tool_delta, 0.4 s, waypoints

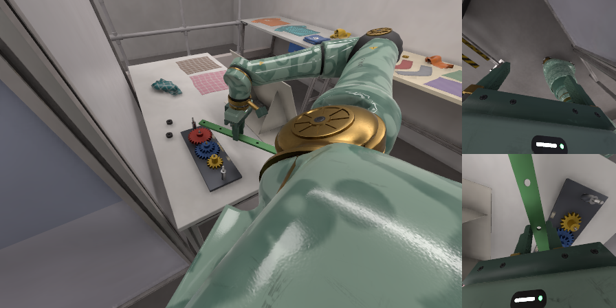R 26 410 464, 0 100 0, -49 0 -87, 28. L -489 283 -260, 0 100 1, 47 0 88, 110. Base. Head -62 48. Camera 1382, 0 74 67, 100 0 0

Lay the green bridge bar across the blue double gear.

R414536502500500555487 L500500500
